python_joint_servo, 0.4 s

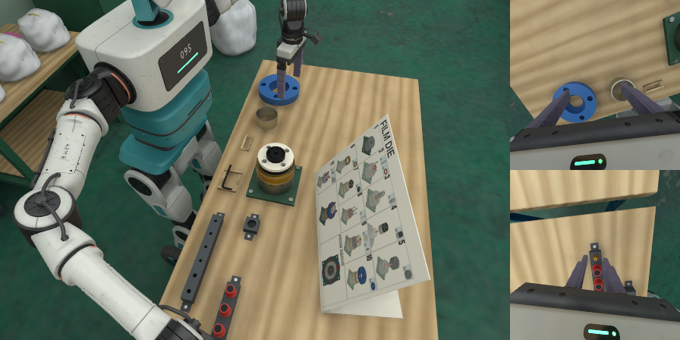R joints 97 63 -110 54 -79 82 -96, 498 -576 65, 0 0 -100, -100 7 0, 36. L joints 112 70 -107 130 -82 88 -124, 339 281 127, 0 0 -100, -4 -100 0, 124. Torso joints 387. Base. Camera 641 -593 824, -28 55 -79, 90 43 -3
right.servo_j([1.702, 1.092, -1.918, 0.947, -1.383, 1.423, -1.671])
right.gripper.move(0.036)
left.servo_j([1.963, 1.222, -1.873, 2.270, -1.429, 1.541, -2.159])
left.gripper.move(0.124)
torso.move(0.387)
base.move(0.000, 0.000, 0.000)

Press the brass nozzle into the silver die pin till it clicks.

right.servo_j([1.683, 1.092, -1.917, 0.949, -1.381, 1.403, -1.670])
left.servo_j([1.963, 1.221, -1.873, 2.269, -1.428, 1.541, -2.159])
